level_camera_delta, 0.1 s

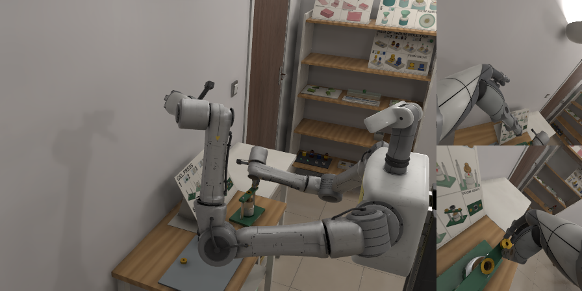R 205 1100 1826, -1 100 -1, 23 2 97, 20, tips 15 32 134, 26 69 135, 6 66 134, -12 47 60. L -62 485 1258, 39 45 80, 85 16 -50, 104, tips 9 10 133, 25 -112 135, 7 -113 135, -11 -113 131. Base. Camera 1252, 1 44 90, 100 -3 0

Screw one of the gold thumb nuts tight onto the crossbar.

R497496499501518498487t500499500i501500500m501501500r500500500 L499500500500500500500 B500500500
